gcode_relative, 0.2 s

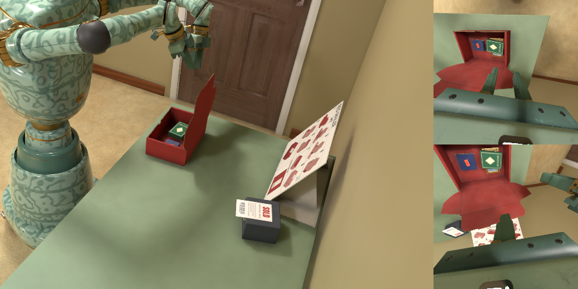R 558 56 1098, 41 27 -87, -19 96 21, 0. L 534 208 1019, 9 -26 -96, 24 94 -23, 33. Base. Camera 964 -1319 1830, -15 79 -59, 94 29 15

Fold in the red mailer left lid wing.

T1 G91 G1 X21.6 Y12.5 Z0.5 A0.9 B-2.6 C0.4 S0.0
T2 G91 G1 X17.0 Y5.0 Z-3.3 A-1.4 B-4.7 C-12.7 S38.8
